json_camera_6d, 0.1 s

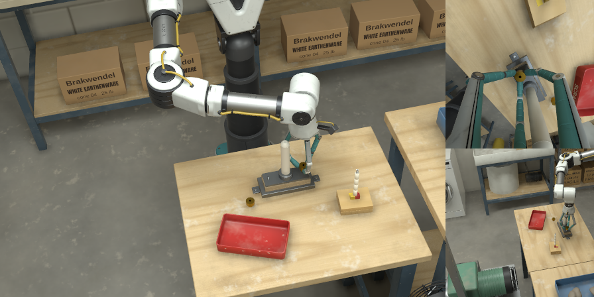R 234 49 1908, 8 68 73, -75 53 -40, 20, tips 0 -16 199, 15 9 200, -13 8 199. Camera 1519, -8 -68 -73
{"arm": {"position": [0.234, 0.049, 1.908], "rotation": [0.659, 0.515, -0.549, -0.748, 0.527, -0.404], "gripper": 0.020, "thumb": [0.000, -0.016, 0.199], "index": [0.015, 0.009, 0.200], "middle": [-0.013, 0.008, 0.199]}}

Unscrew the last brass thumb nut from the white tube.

{"arm": {"position": [0.256, 0.015, 1.920], "rotation": [0.660, 0.514, -0.548, -0.746, 0.529, -0.403], "gripper": 0.005, "thumb": [0.000, -0.006, 0.196], "index": [0.001, -0.002, 0.194], "middle": [-0.001, 0.000, 0.194]}}
